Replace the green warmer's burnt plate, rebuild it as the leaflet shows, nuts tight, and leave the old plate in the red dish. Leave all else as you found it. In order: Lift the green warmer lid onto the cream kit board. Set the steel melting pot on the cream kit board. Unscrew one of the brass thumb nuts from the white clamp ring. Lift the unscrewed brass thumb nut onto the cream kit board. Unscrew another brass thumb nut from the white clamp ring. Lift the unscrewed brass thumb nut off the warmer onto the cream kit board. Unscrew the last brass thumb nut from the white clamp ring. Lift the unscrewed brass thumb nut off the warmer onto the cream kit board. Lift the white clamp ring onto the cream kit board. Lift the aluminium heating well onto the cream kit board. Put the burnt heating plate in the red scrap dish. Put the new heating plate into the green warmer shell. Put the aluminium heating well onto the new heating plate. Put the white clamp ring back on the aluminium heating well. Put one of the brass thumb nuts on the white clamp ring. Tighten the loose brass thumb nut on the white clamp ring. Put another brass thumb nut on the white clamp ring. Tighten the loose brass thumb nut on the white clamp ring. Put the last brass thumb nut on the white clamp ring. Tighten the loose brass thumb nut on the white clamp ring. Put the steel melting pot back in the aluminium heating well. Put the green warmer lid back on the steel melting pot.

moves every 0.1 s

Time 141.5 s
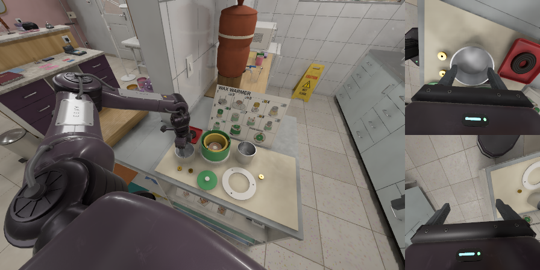C548 R630590266500600500416500555110e615514193 L475655361500600500516500599072e418549329 E534548

L500510499e505506503
L499508499500500500513
hold
L500500499
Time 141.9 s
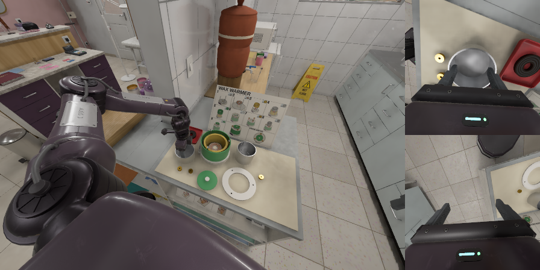C548 R629591266500600500416500555110e615514193 L475659361500600500516500599072e419551329 E534548

hold
hold
hold
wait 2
L499490499
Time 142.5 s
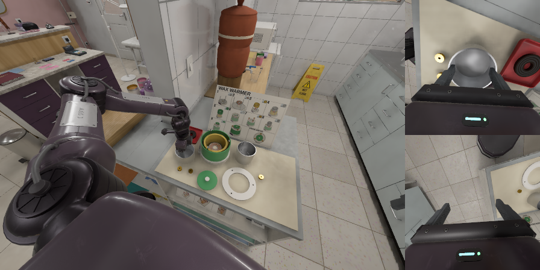C548 R630591266500600500416500555110e615514193 L475659361500600500516500599081e419551329 E534548

L499480499
L501471499
L500467498
L500466499
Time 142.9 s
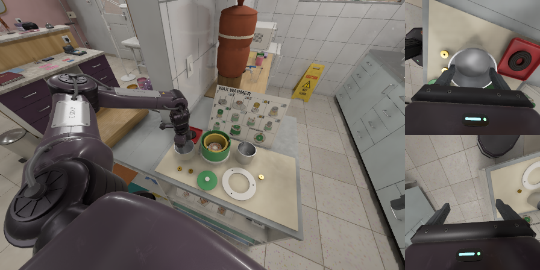C548 R629591266500600500416500555110e615514193 L475647361500600500516500599081e416548327 E534548

L500466499
L500466499
L500467499
L501468499e500489499
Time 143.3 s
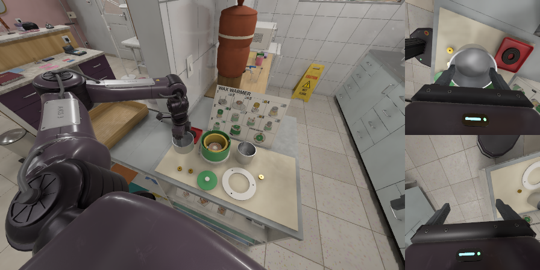C548 R630591266500600500416500555110e615514193 L475633361500600500516500599081e413546325 E534548

L505471499e506485502
L518473501e518478508
L532476503e530474513
L545480505e544476517
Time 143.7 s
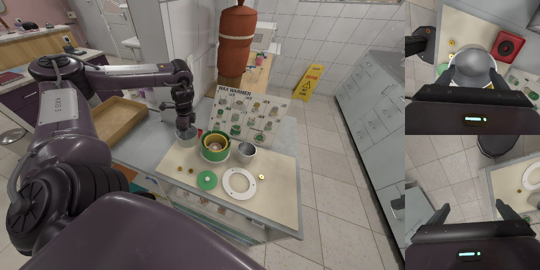C548 R630590266500600500416500555110e615514193 L483621362501600500516500599081e420537328 E534548

L554484506e553474516
L556489506
L553494506501500500500
L544500504
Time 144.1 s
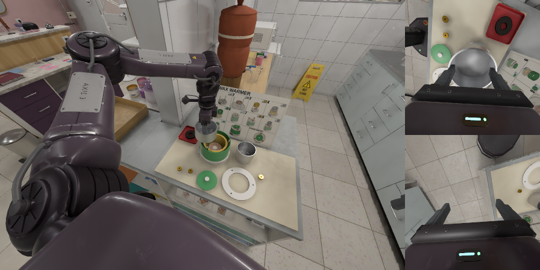C548 R629591266500600500416500555110e614514193 L504617365500600499516501599081e442529334 E534548

L533505503
L519508502
L508508501
L502504500
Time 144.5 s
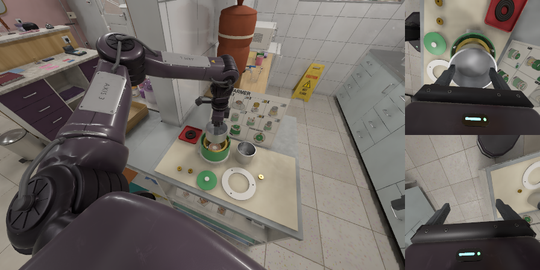C548 R629590266500600500416500555110e614514193 L517620367500600500516500599081e452530335 E534548

L499501499
hold
hold
hold
L498505500
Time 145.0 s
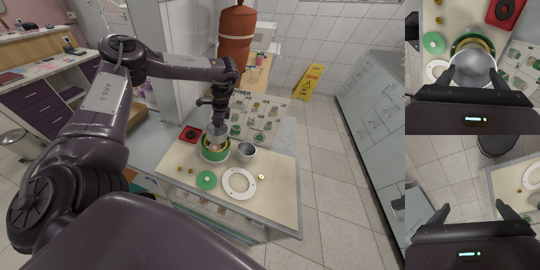C548 R629590266500600500416500555110e615514193 L518621367500600500516500599081e453531336 E534548

L498513500
L498518499
L498520499
L498516499
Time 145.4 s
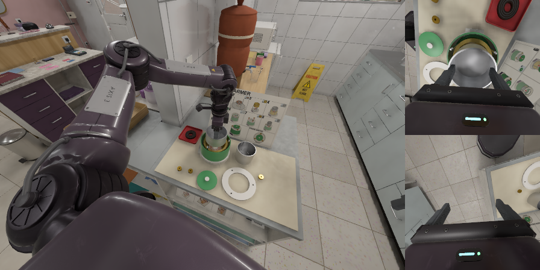C548 R629590266500600500416500555110e615514193 L517629367500600500516500599081e453535337 E534548

L499512499e507504501
L499508499
L500506499
L499506499
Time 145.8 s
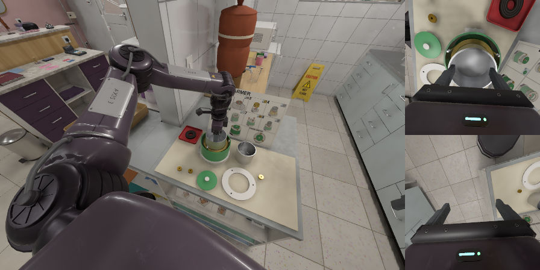C548 R629591266500600500416500555110e615514193 L517633367500600500516500599081e454536337 E534548

L499505499
L499502499
hold
hold
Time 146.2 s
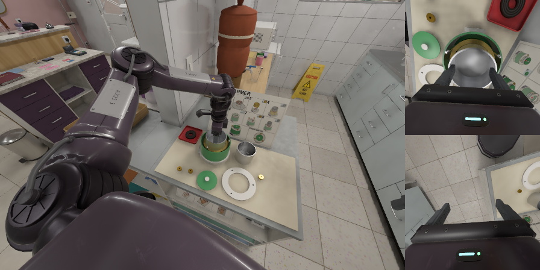C548 R629591266500600500416500555110e615514193 L517635367500600500516500599081e455537337 E534548

L499504499
L499510499
L498515499
L499515499
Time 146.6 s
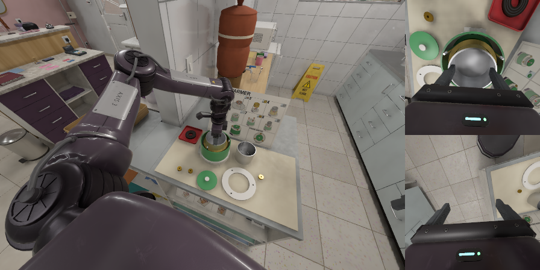C548 R629591266500600500416500555110e615514193 L517640367500600500516500599081e455539338 E534548

L499513499
L499509499
L499506499
L499505499
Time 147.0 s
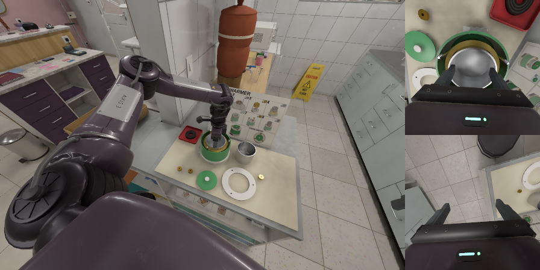C548 R629591266500600500416500555110e615514193 L517645367500600500516500599081e456542338 E534548

hold
L499499499
hold
hold
hold
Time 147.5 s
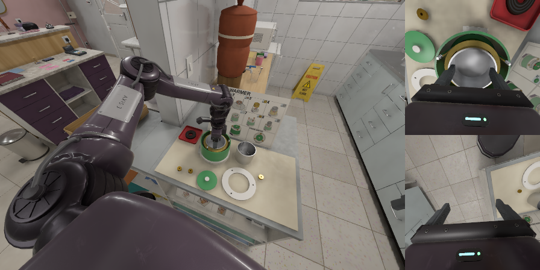C548 R629591266500600500416500555110e615514193 L517646367500600500516500599081e457543338 E534548

hold
L498499499
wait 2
L498499499500500500490
hold
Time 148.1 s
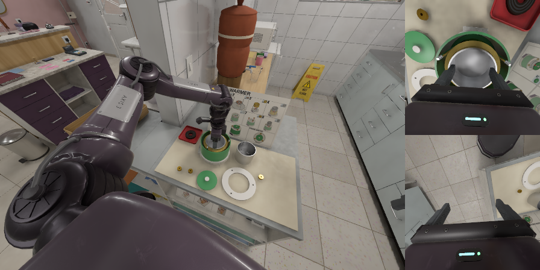C548 R629591266500600500416500555110e614514193 L517646367500600500516500599081e456543338 E534548

hold
hold
L499499499
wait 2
L499491499
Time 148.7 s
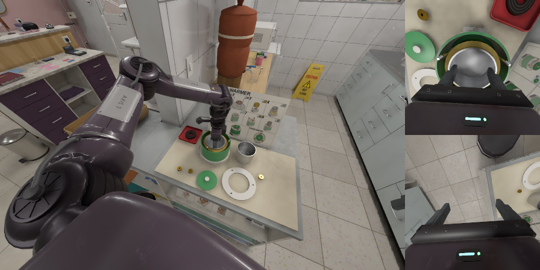C548 R629591266500600500416500555110e615514193 L517645367500600500516500599071e456543338 E534548

L499481499
L500476497
L502476492e502487498
L509479483e506489498
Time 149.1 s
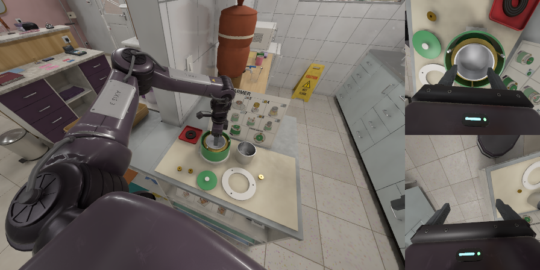C548 R629591266500600500416500555110e615514193 L518635365500600500516500599071e455538337 E534548

L516486471e510492498
L522495460
L526502454
L527510452
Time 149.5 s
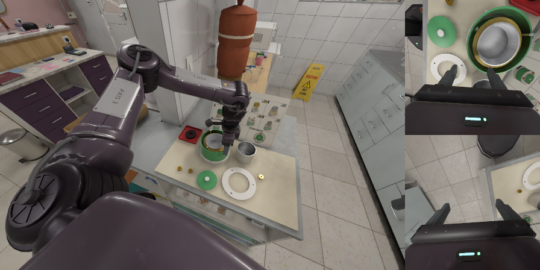C548 R629590266500600500416500555110e615514193 L529634347500600501516499599071e459536337 E534548

L527515453
L525522455
L523527458e533517496
L520532463e533519494
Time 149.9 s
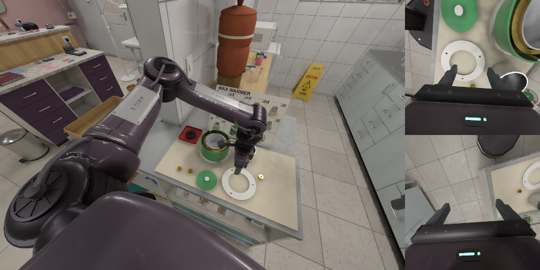C548 R629591266500600500416500555110e614514193 L541645328500600500516500599071e472542336 E534548

L516536471e528522494
L509535481e521522494
L504529489
L501521495
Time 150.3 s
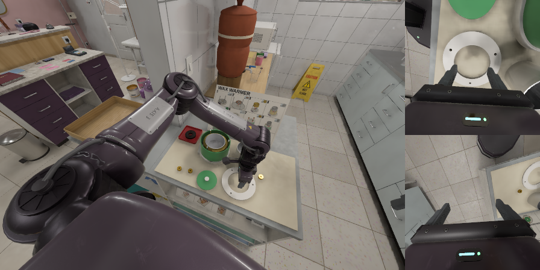C548 R629591266500600500416500555110e614514193 L545659321500600500516500599071e482551334 E534548

L500513498
L499506499
hold
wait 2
L498499500
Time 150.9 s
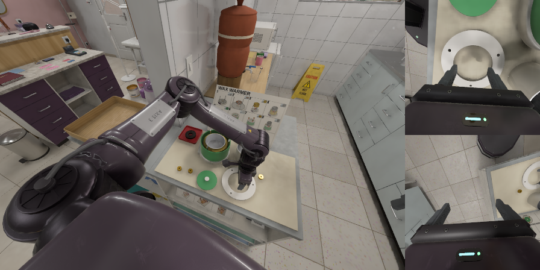C548 R629591266500600500416500555110e614514193 L545662320500600500516500599071e483554333 E534548

hold
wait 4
L499500500
hold
hold
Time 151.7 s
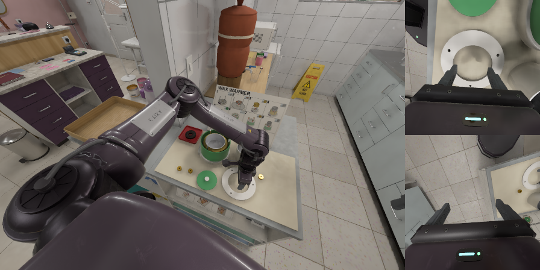C548 R629591266500600500416500555110e614514193 L545662321500600500516500599071e483554333 E534548

hold
L498505500
L498511500
L498512500
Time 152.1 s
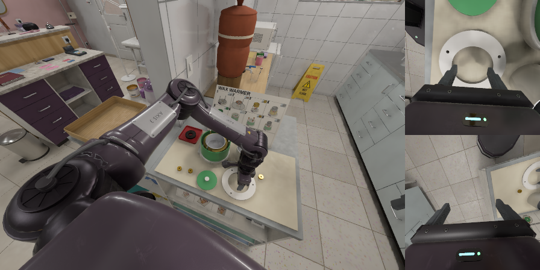C548 R629591266500600500416500555110e614514193 L545665321500600500516500599071e483555333 E534548

L499510500
L499508500
L499506500500500500518
hold
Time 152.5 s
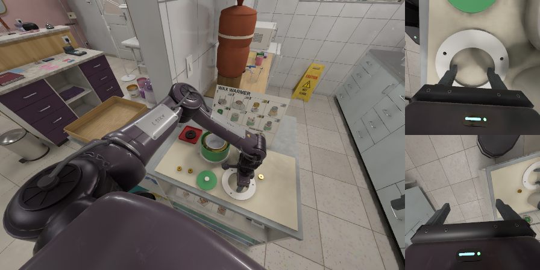C548 R629591266500600500416500555110e614514193 L545669321500600500516500599071e484558333 E534548

L498501499
hold
hold
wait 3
L498491500
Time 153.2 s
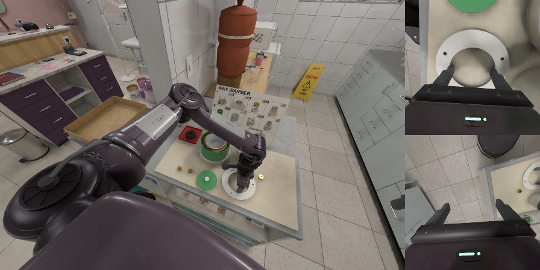C548 R629591266500600500416500555110e614514193 L545669321500600500516500599085e484558333 E534548

L498481500
L500472500e498483502
L499468499e497481502
L499466499e494481503
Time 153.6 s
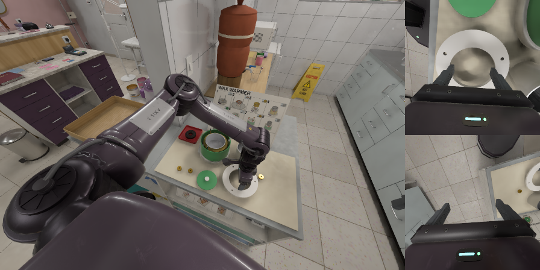C548 R629590266500600500416500555110e614514193 L545658321500600500516500599085e482551334 E534548

L499466500e494481502
L498467500e495483501
L499467500e496482500
L498470500
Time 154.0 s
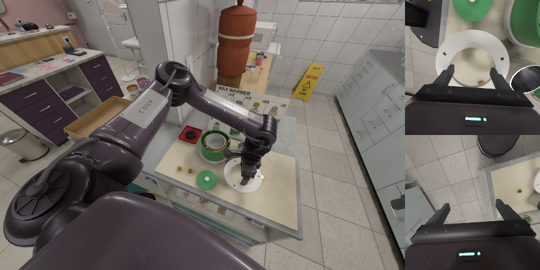C548 R629591266500600500416500555110e614514193 L545644321500600500516500599086e479543334 E534548

L496471503
L490475514
L483479526
L476483537
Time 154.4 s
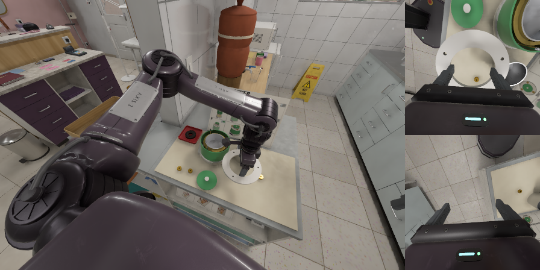C548 R629591266500600500416500555110e614514194 L541633327500600500516500599086e472537336 E534548

L471484545e472489503
L469487549e472491502
L470490549e477494501
L470494547500499500500
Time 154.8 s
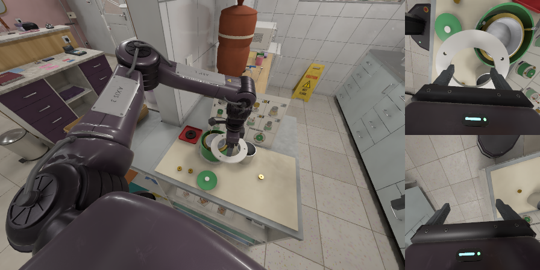C548 R629590266500600500416500555110e615514193 L529627348500600500517500599086e459533336 E534548

L472497545
L476503537
L481507529
L488509517
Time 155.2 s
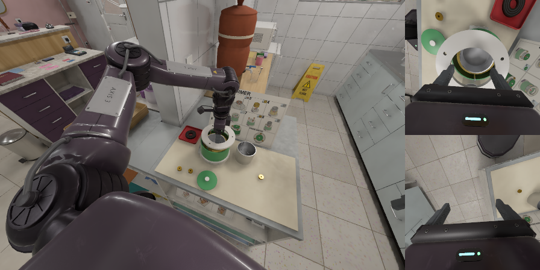C548 R629590266500600500416500555110e615514193 L518628365500600499516501599086e454535337 E534548

L494508508
L497505502
hold
hold
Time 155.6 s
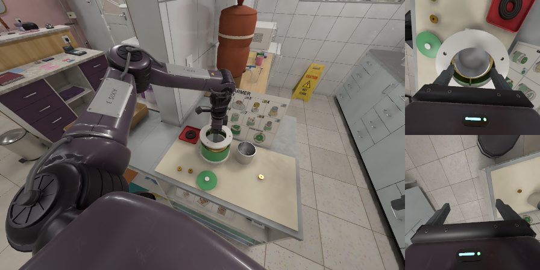C548 R629590266500600500416500555110e615514193 L517631367500600500516500599086e453536337 E534548

hold
hold
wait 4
L500500498
L500502498
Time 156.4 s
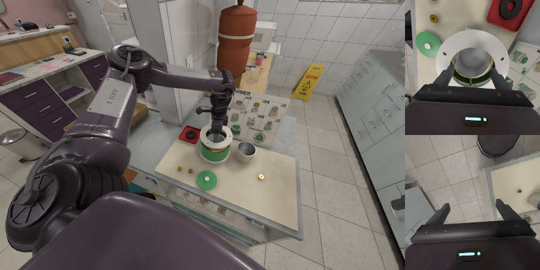C548 R629590266500600500416500555110e615514193 L517631367500600500516500599086e453536337 E534548

L499504499
L499505500
L499505499
L499504499
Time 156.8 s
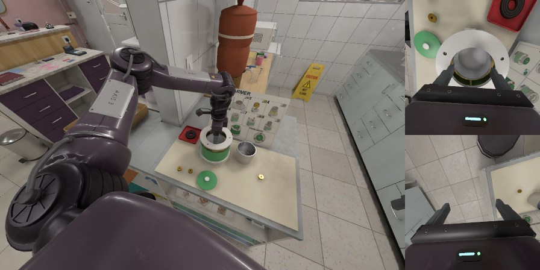C548 R629590266500600500416500555110e615514193 L517634367500600500516500599086e454537337 E534548

L499504499
L499505499
L499505499
L499504499
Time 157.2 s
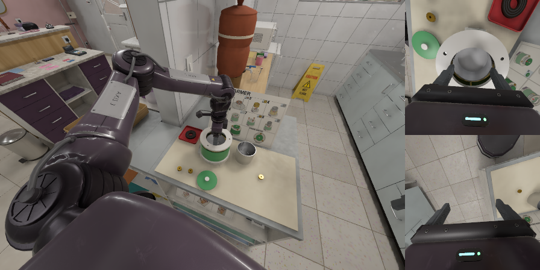C548 R629590266500600500416500555110e615514193 L517637367500600500516500599086e454539337 E534548

L499504499
L498505499
L498505499
L499504499
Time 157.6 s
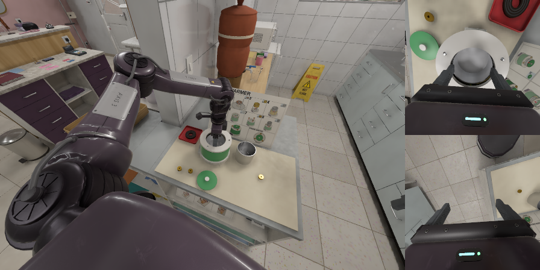C548 R629590266500600500416500555110e615514193 L517639367500600500516500599086e455540338 E534548

L499504499
L499504499
L499502499
L499500499
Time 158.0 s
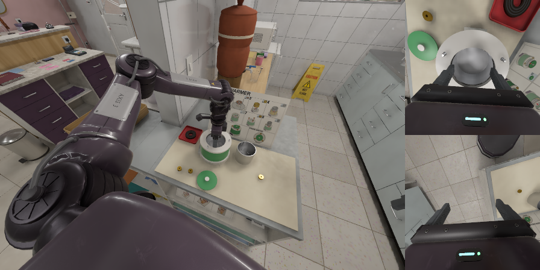C548 R629590266500600500416500555110e615514193 L517641367500600500516500599086e455541338 E534548

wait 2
L499499499500500500490
L499499499500500500490
L499499499500500500490
hold
L499499499500500500490
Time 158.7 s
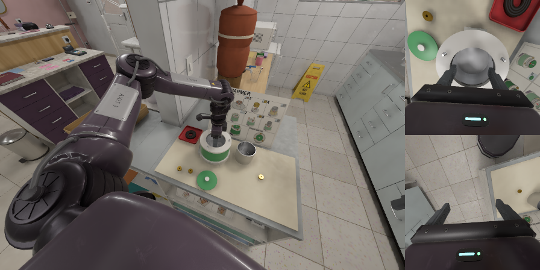C548 R629590266500600500416500555110e615514193 L517641367500600500516500599076e455541338 E534548

hold
hold
hold
hold
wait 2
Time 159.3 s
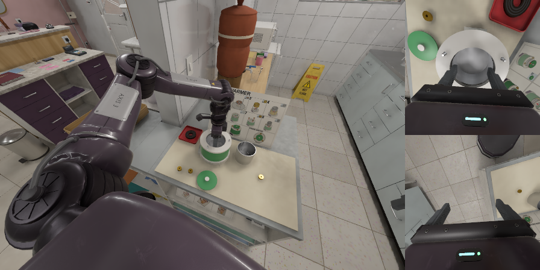C548 R629590266500600500416500555110e615514193 L517641367500600500516500599072e455541338 E534548

L499491499e503494499
L500483499500500500464e502489498
L504480496500498500500
L509482491500496500500
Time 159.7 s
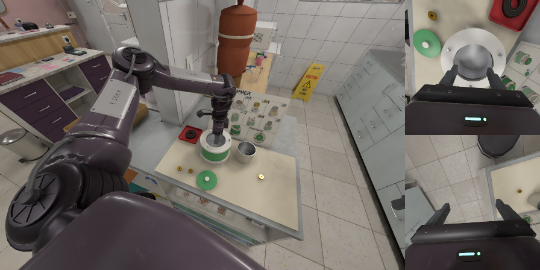C548 R629590266500600500416500555110e615514193 L519634366500600500514500599062e455537337 E534548

L521487484500493500500
L532492477500490500500
L539499472500487500500
L543504469500486500500
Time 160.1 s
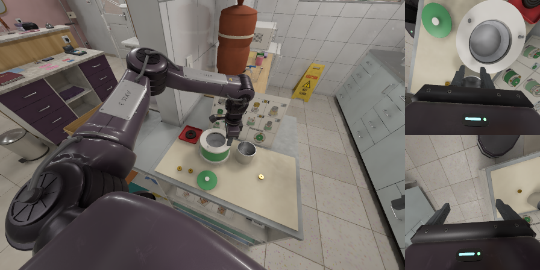C548 R629590266500600500416500555110e614514193 L534632356500600500497500600036e464538337 E534548

L544507468500486500500e542507493
L542510469500486500500
L541514470500486499500
L540517470500486499500
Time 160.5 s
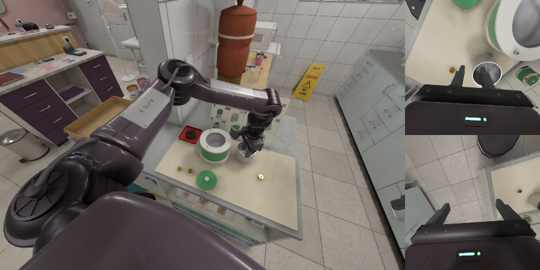C548 R629591266500600500416500555110e614514193 L553638342500600500475500597036e482543333 E534548

L540520471500487499500
L538524473500488500500
L533528475500489500500
L527530479501491499500
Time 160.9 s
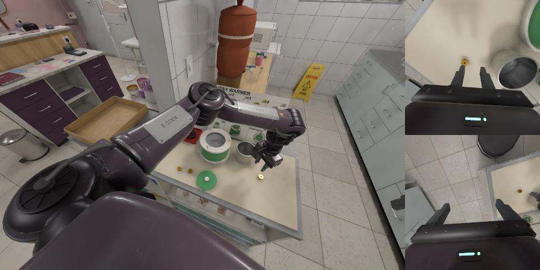C548 R629591266500600500416500555110e614514193 L570649331499600500458500591036e499553324 E534548

L518529486501493499500
L510526491500496499500
L504519496
L500512499
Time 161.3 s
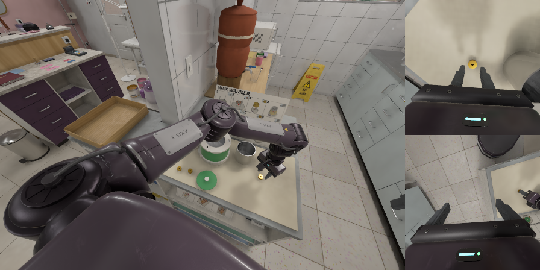C548 R629591266500600500416500555110e614514194 L575659328500600500453500588036e506561317 E534548

L499505499
hold
hold
hold
L497499500500499500500
